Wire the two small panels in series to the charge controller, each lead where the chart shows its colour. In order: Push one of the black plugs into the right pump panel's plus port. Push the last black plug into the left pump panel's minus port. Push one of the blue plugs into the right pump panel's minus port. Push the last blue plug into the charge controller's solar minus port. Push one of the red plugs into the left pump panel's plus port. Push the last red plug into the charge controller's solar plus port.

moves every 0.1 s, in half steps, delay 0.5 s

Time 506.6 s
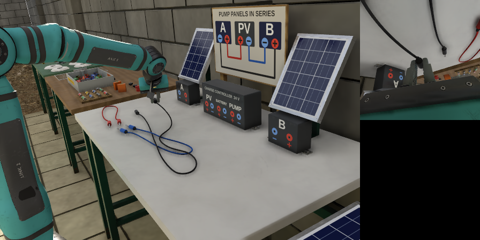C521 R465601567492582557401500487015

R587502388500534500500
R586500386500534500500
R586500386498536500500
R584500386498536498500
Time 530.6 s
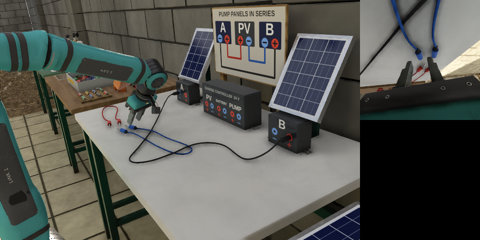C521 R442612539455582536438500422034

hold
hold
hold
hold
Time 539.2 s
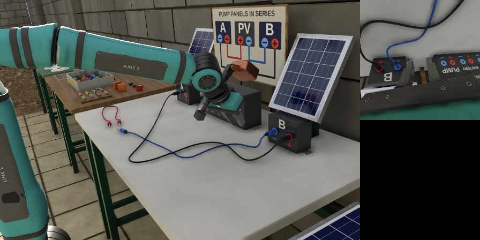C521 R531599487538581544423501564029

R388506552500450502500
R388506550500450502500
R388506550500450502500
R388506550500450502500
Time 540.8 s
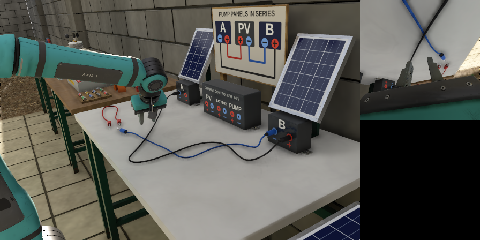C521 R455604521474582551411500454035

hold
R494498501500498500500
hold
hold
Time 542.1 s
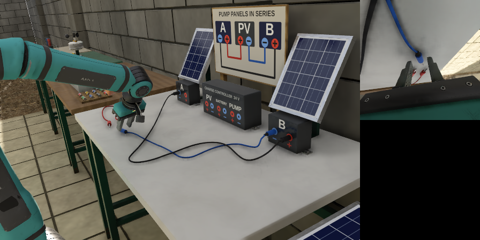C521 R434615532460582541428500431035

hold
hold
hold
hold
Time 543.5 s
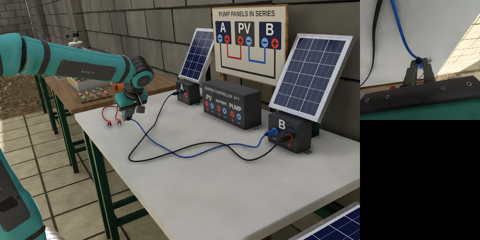C521 R441602534466582546419499441015

R560500512502548498500
R558498512502548498500
R558498512500548498500
R557498510500548500500
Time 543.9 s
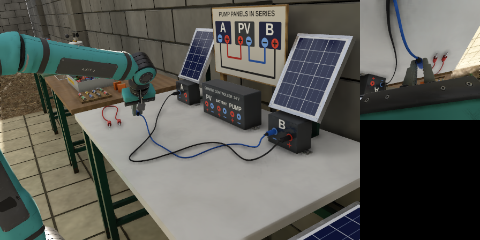C521 R451602537480582554406499466015

R559498510500548500500
R559498510502548498500
R559498510500548498500
R557500510500548498500
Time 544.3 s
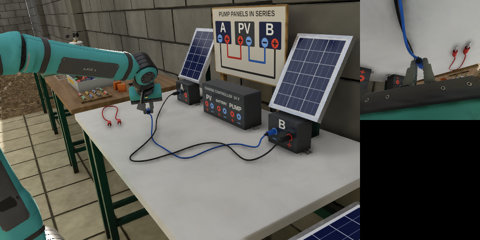C521 R461602539496582557400500494015

R557500508500548498500
R557500506500548498500
R557498506500546498500
R559498506500546500500
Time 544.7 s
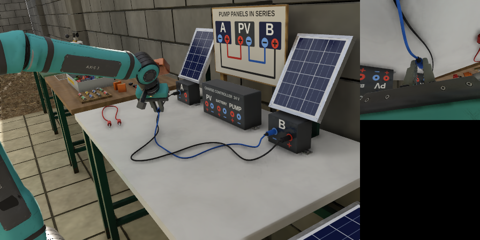C521 R472602541513582556403499523015

R559498508500548500500
R557498506500548500500
R557498506500548498500
R557498506500548498500
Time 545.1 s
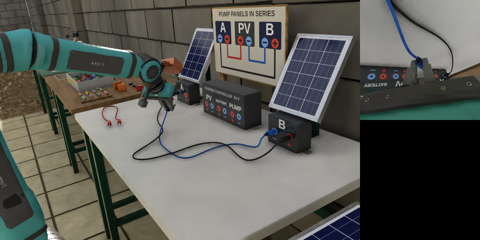C521 R482602543528582550413500549015

R564506511500544498500
R569516516500538498500
R568526522500526500500
R558530525
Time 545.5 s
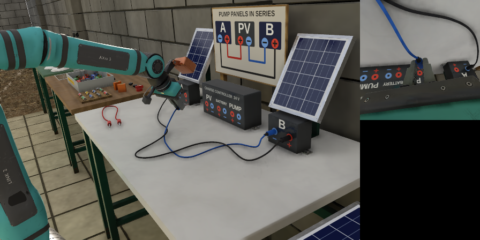C521 R491602544539582541428499569015

R536522517
hold
R502498500
hold
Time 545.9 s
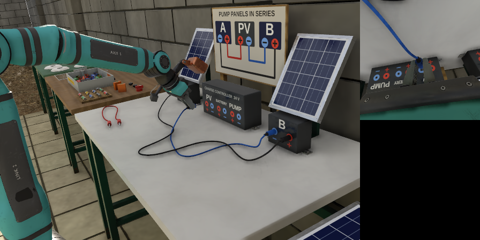C521 R502604546548582530447500585015

hold
R506498501502502498500
R513498503
R520498508
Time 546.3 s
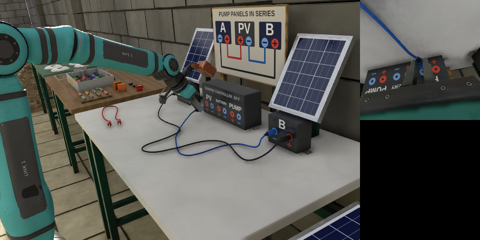C521 R509608549549582528451500587015

R522498510
R523498513
R525498513502500498500
R528498515
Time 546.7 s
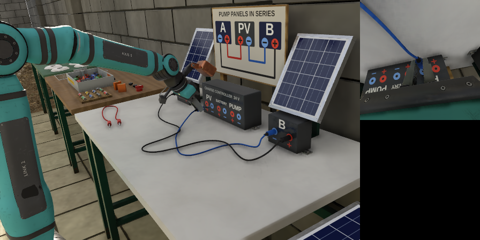C521 R510608550550582528451500587015

R530496514
R532496516
R532498516
R525498511
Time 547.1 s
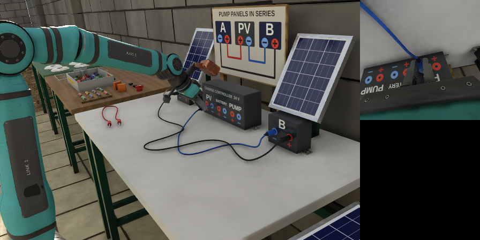C521 R514608552550582528451500587015

hold
R516498507
hold
hold
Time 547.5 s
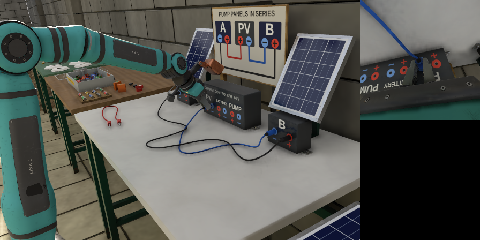C521 R517608554550582528451500587015

R507498503
R500498498503500495500
hold
R499498496
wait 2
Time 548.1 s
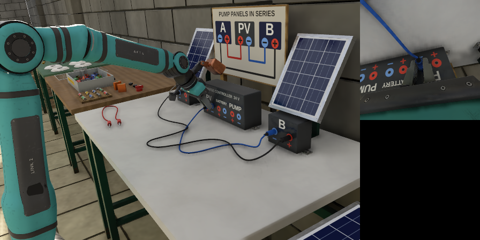C521 R518608554549583528451500587015

R500496498500500498514
hold
hold
hold
hold
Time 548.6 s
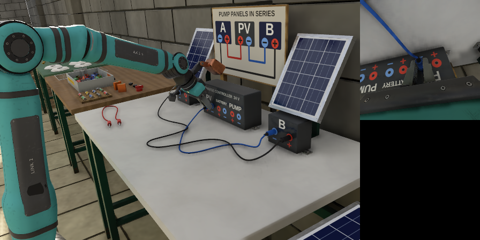C521 R518608554550582528451500587015

R500498498
hold
hold
hold
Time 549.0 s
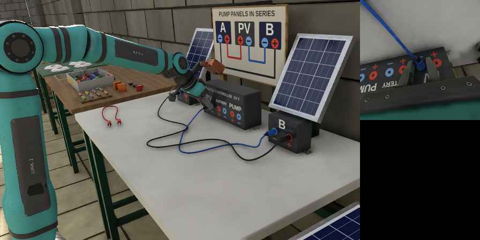C521 R518608554551581528451500587029

hold
R499496496
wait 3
R481470488500502500500
R459446480500506500500
R432436479500516500500
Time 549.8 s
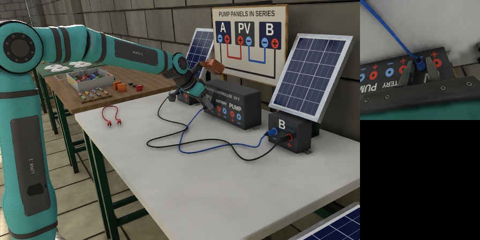C521 R518608554551581528451500587029

R420452488500530502500
R416476501500540502500
R420494507500546502500
R420502509500548502500
R420506509498550502500
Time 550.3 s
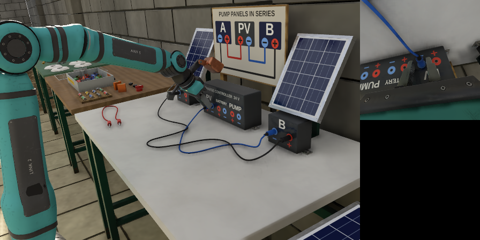C521 R514603552551581527453500588029

R420506509498550502500
R420506509498548502503
R418506509500548502500
R418504509500548502500
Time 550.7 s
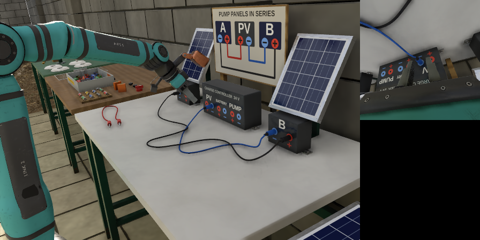C521 R502599552555582517471500596029

R418506509500548502500
R418506509499548504500
R416508509499548504500
R416506509501550504500
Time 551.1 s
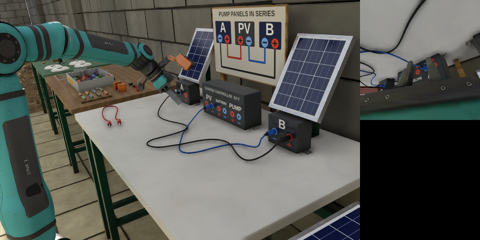C521 R488600554557582500500500600032

R417506511500550502500
R417506511501550504500
R415506512501548504500
R414506510501548504500
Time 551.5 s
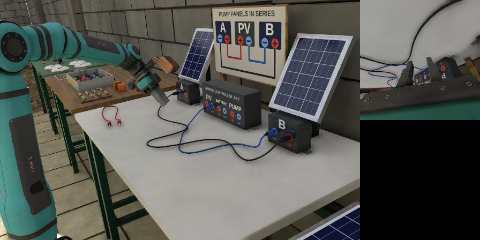C521 R472601556553583482532499595032

R414506510501548504500
R415506512501550504503
R415506512501550504500
R413508514501550504500
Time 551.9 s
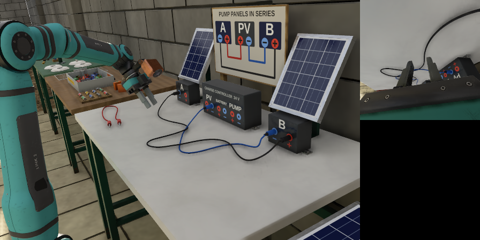C521 R458603558545583468559499581032

R415506512501548504500
R419506513501546504500
R431504510501538504500
R446504507501530504500
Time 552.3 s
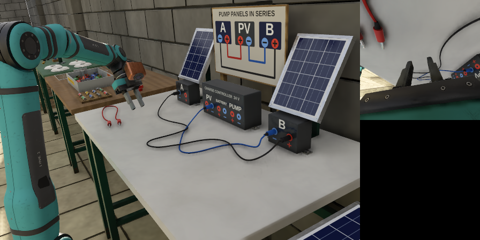C521 R443604560534584457580499561035

R468500505502518502500
hold
R496498499500502502500
hold
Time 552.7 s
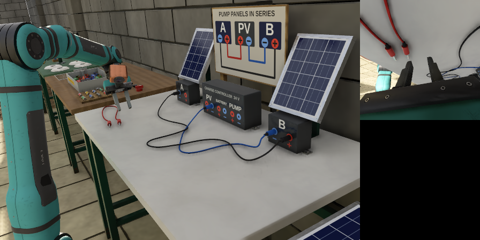C521 R429605562520584450593499536035

hold
R503526485
R504552472500502500500
R506564468
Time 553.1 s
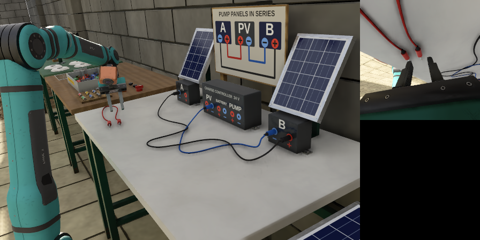C521 R423606563514585449597499526035

R503556477
R502534489
hold
hold
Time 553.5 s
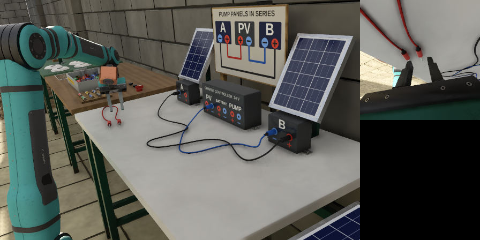C521 R423607563514585449597500526035

R500498498502500500466
hold
hold
hold
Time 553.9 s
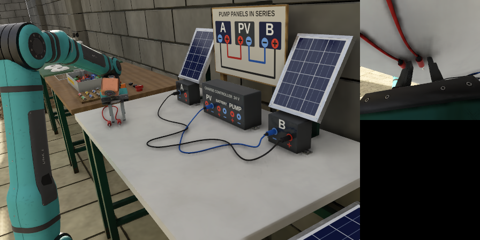C521 R424617559513585448597500525034

hold
hold
R506462501
R513430503500496500500
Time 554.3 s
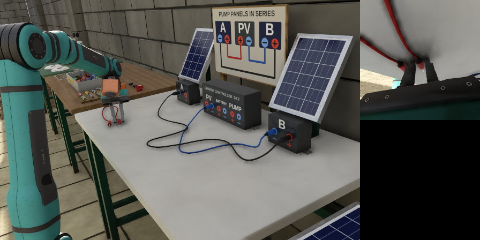C521 R424617559513585449597500525015

R527408511500486500500
R538414516500472500500
R546442523500462500500
R548470525500456498500
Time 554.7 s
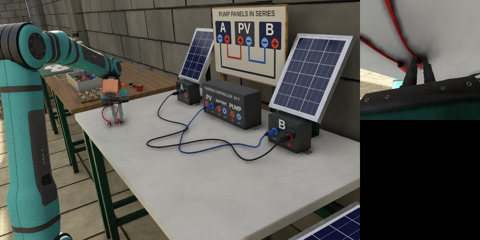C521 R424617559513585449597500525015

R548492523500452498500
R546498523500452498500
R546498523502452500500
R546498525502452500500
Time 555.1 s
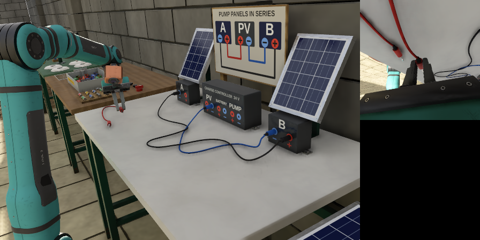C521 R429603562518585450594501535015

R546500525502452500500
R544500525502452498500
R544498525502452498500
R544498525502452498500
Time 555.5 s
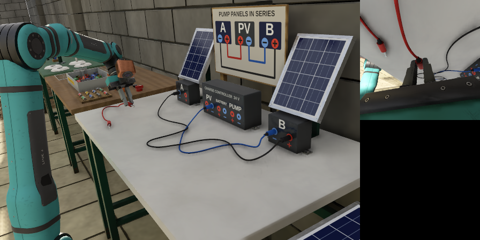C521 R437602566531585457581501559015

R544498525502452500500
R545498527502452500500
R545498527502452500500
R543498528502452500500
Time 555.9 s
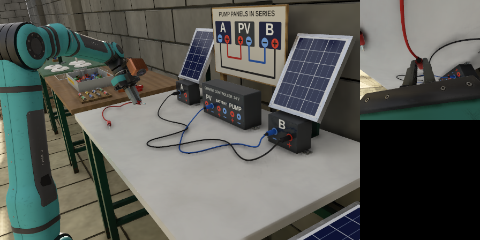C521 R445602571542585468560501580015

R542500526502452500500
R542498526502452500500
R542498526502452498500
R541496528502452498500
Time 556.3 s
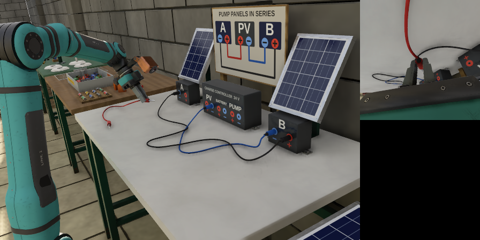C521 R454602577550585483532500595014

R540498526502452500500
R540498526502452500500
R540498526502452500500
R541500528502454500500
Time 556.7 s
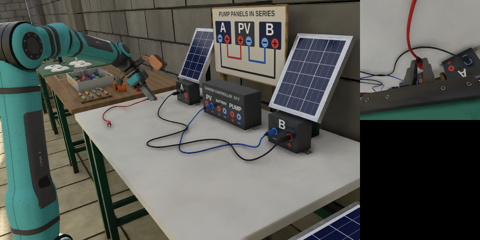C521 R461602581552585496507500600014

R547506531500456500500
R554516534500462500500
R558524535502474500500
R554528532
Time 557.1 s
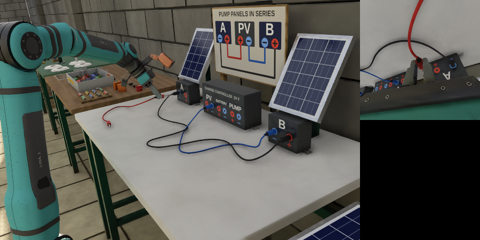C521 R468602586552585511478500598014

R537520519502496500500
hold
hold
hold
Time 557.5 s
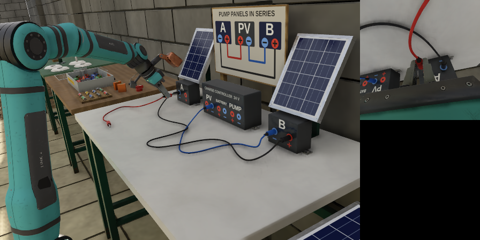C521 R478605593546585525453500588014

hold
R505500503
R509500506498498502500
R516500509
